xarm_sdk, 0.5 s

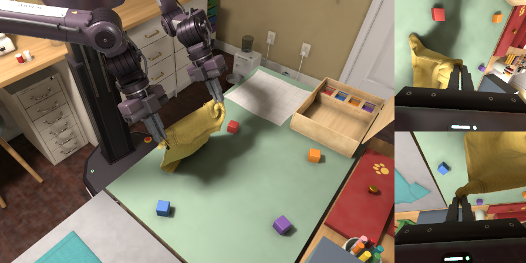R 595 -91 231, 46 6 -89, -14 99 0, 6. L 563 147 212, 52 8 -85, 81 29 52, 4. Base. Camera 1040 -333 759, -54 44 -72, 64 77 -1
right.set_servo_cartesian([594.9, -91.2, 231.5, -179.8, 27.7, -172.0])
right.set_gripper_position(49)
left.set_servo_cartesian([563.0, 146.5, 212.2, 148.8, 5.0, 106.6])
left.set_gripper_position(32)
base.move(0.0, 0.0, 0.0)

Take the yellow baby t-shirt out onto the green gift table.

right.set_servo_cartesian([629.7, -95.9, 197.4, -179.9, 26.8, -172.1])
right.set_gripper_position(45)
left.set_servo_cartesian([600.4, 143.0, 181.9, 149.6, 5.0, 106.5])
left.set_gripper_position(11)
